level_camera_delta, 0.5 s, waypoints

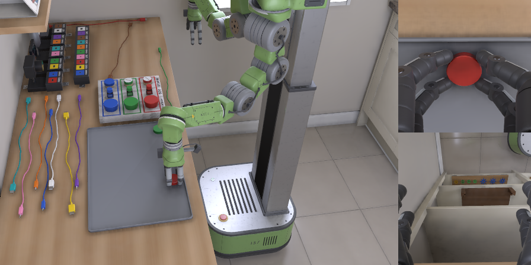R 5 1161 2058, 0 100 0, 17 0 -98, 126, tips 18 -74 147, 18 74 147, -18 74 147, -18 -74 147. L -55 1138 1061, 0 100 0, 16 0 -99, 25, tips 19 20 147, 18 -21 147, -18 -22 147, -18 21 147. Base. Camera 1157, 2 66 75, 100 -3 0

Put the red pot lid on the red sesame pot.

R500500500 L497461503500504500478t500473487i500536481m500537481r500465483 B500500500
